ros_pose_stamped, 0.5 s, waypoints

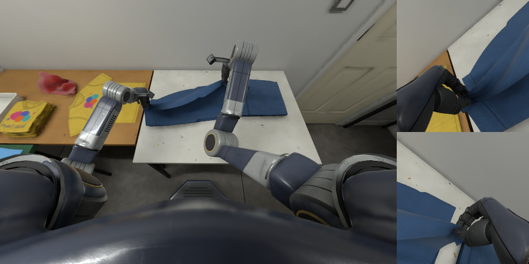R 625 -132 1005, 1 0 -100, 100 0 1, 0, tips 18 41 123, 22 55 124, 7 51 127, -13 48 121, -28 49 109. L 544 270 915, 1 0 -100, -100 1 -1, 2, tips 16 -37 125, 20 -53 126, 5 -53 126, -13 -48 122, -28 -49 110. Base. Head 0 63. Camera 94 0 1475, 45 0 -89, 0 -100 0
right_pose: {position: {x: 0.6252, y: -0.1322, z: 1.0046}, orientation: {x: 0.708, y: 0.706, z: 0.002, w: 0.004}}
right_gripper: {position: 0.0000}
right_thumb: {thumb_x: 0.0181, thumb_y: 0.0410, thumb_z: 0.1235}
right_index: {index_x: 0.0221, index_y: 0.0554, index_z: 0.1243}
right_middle: {middle_x: 0.0066, middle_y: 0.0514, middle_z: 0.1266}
right_ring: {ring_x: -0.0125, ring_y: 0.0481, ring_z: 0.1212}
right_little: {little_x: -0.0279, little_y: 0.0492, little_z: 0.1092}
left_pose: {position: {x: 0.5441, y: 0.2698, z: 0.9153}, orientation: {x: -0.704, y: 0.710, z: -0.002, w: 0.003}}
left_gripper: {position: 0.0016}
left_thumb: {thumb_x: 0.0157, thumb_y: -0.0369, thumb_z: 0.1254}
left_index: {index_x: 0.0202, index_y: -0.0535, index_z: 0.1265}
left_middle: {middle_x: 0.0054, middle_y: -0.0534, middle_z: 0.1260}
left_ring: {ring_x: -0.0128, ring_y: -0.0476, ring_z: 0.1218}
left_little: {little_x: -0.0280, little_y: -0.0489, little_z: 0.1096}
base: {forward: 0.0000, left: 0.0000, turn_left: 0.000}
head: {pan: -0.001, tilt: 1.099}

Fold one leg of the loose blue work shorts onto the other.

right_pose: {position: {x: 0.5934, y: -0.1311, z: 1.0011}, orientation: {x: 0.709, y: 0.706, z: -0.001, w: 0.003}}
right_thumb: {thumb_x: 0.0193, thumb_y: 0.0693, thumb_z: 0.1093}
right_index: {index_x: 0.0202, index_y: 0.0413, index_z: 0.1181}
right_middle: {middle_x: 0.0052, middle_y: 0.0395, middle_z: 0.1205}
right_ring: {ring_x: -0.0125, ring_y: 0.0480, ring_z: 0.1213}
right_little: {little_x: -0.0278, little_y: 0.0492, little_z: 0.1092}
left_pose: {position: {x: 0.5123, y: 0.2719, z: 0.9116}, orientation: {x: -0.704, y: 0.710, z: 0.000, w: 0.000}}
left_gripper: {position: 0.0000}
left_thumb: {thumb_x: 0.0196, thumb_y: -0.0733, thumb_z: 0.1078}
left_index: {index_x: 0.0193, index_y: -0.0319, index_z: 0.1167}
left_middle: {middle_x: 0.0051, middle_y: -0.0428, middle_z: 0.1206}
left_ring: {ring_x: -0.0125, ring_y: -0.0475, ring_z: 0.1216}
left_little: {little_x: -0.0279, little_y: -0.0489, little_z: 0.1096}
base: {forward: 0.0376, left: -0.0012, turn_left: 0.000}
